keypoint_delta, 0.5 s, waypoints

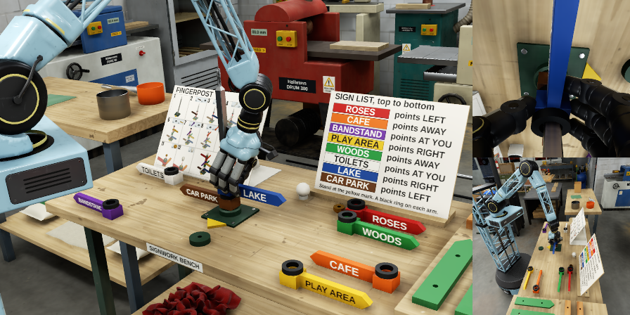R -51 608 1405, -27 95 17, -59 -3 -81, 38, tips 0 -29 175, 30 19 177, 0 32 178, -30 32 178. Base. Camera 711, -3 36 93, 100 7 0

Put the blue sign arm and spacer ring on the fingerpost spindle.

R504495495501499505496500497t500496500i500504500m500503500r500503500
